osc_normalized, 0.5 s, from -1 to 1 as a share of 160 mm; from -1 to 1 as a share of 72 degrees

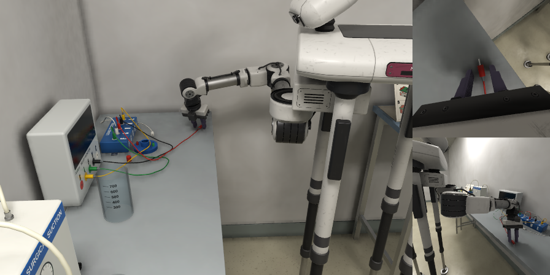R 628 -340 18, -8 -41 -91, -99 17 1, 34. Base. Camera 254 1060 688, 21 -87 -45, -97 -23 -2

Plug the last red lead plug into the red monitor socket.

[-0.001, 0.002, -0.002, 0.000, 0.000, 0.000, 0.99, 0.000, 0.000, 0.000]
